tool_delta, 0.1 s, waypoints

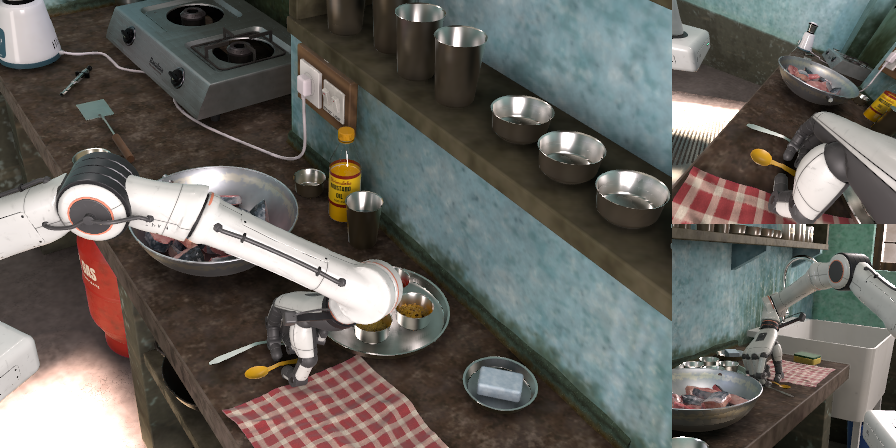R -71 1098 1102, -24 96 -13, -42 1 91, 13, tips 24 42 155, 24 91 157, 9 62 105, -14 57 93, -30 55 85. Camera 1896, 1 58 81, 100 -2 0

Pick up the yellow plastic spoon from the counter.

R500500501500501501493t500505500i501495500m500500500r500500500l500501500
